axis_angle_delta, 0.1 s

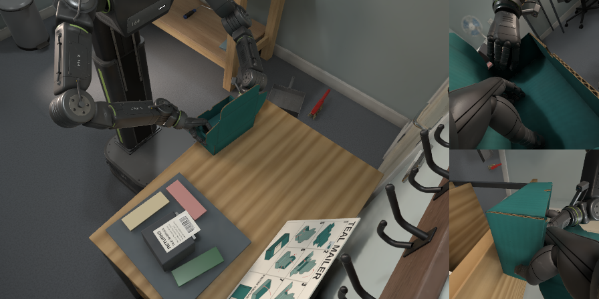R 476 -103 858, 76 -10 -64, 16 99 3, 3, tips 11 29 103, 21 44 103, 1 45 103, -10 46 102, -23 46 92. L 484 24 834, 0 0 -100, -4 100 0, 71, tips 13 1 105, 17 -82 105, 3 -83 104, -11 -84 102, -24 -84 88. Base. Camera 928 -659 1868, -31 47 -83, 77 64 7

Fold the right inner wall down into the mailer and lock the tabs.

right position: 0.0 0.0 -0.1; rotation: 0.99 -0.13 0.00 6.4; gripper: 0.0; thumb: 0.7 3.6 -2.2; index: -0.5 -1.2 -0.7; middle: 0.3 -1.1 -0.6; ring: 0.1 -0.7 -0.3; little: 0.0 0.0 0.0
left position: -0.1 0.3 -1.0; rotation: 0.62 0.76 -0.21 0.5; gripper: 7.2; thumb: -0.1 0.1 0.0; index: 0.0 0.0 0.0; middle: 0.0 0.0 0.1; ring: 0.0 0.0 0.0; little: 0.0 0.1 0.0
base: 0.0 0.0 0.0
